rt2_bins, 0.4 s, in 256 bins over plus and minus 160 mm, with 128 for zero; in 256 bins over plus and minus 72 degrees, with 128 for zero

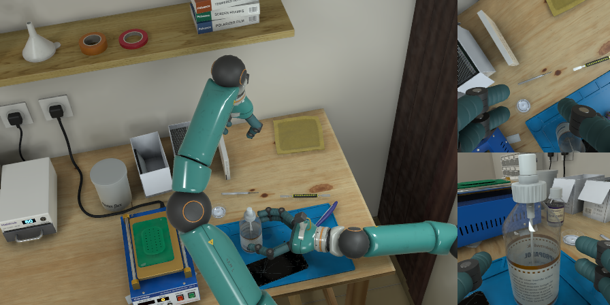R 409 305 66, 15 97 -17, 99 -15 0, 78, tips 0 -48 145, 12 46 146, -12 47 146. L 564 371 261, 24 1 -97, -25 -96 -7, 44, tips 0 31 146, 12 -30 147, -12 -30 147. Camera -478 150 1315, 67 16 -73, 16 -98 -7

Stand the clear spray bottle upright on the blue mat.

0 121 94 161 124 129 108 97 128 128 128 128 128 128 128 128 128 128 128 128 128 128 128 166 128 128 128 128 128 128 128 128 128
